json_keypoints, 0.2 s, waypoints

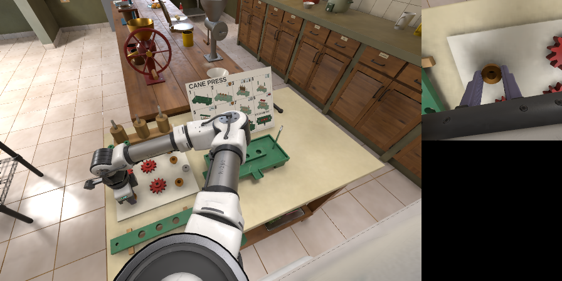R 621 134 36, 0 0 -100, 100 9 0, 31. Base. Head -22 49. Camera 243 -29 681, 61 -25 -75, -37 -93 0
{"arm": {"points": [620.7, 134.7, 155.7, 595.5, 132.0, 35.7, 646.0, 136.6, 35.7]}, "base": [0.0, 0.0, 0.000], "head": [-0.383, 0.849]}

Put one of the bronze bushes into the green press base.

{"arm": {"points": [617.4, 125.3, 175.7, 607.1, 124.1, 55.7, 627.0, 125.9, 55.6]}, "base": [-0.2, 0.3, 0.000]}
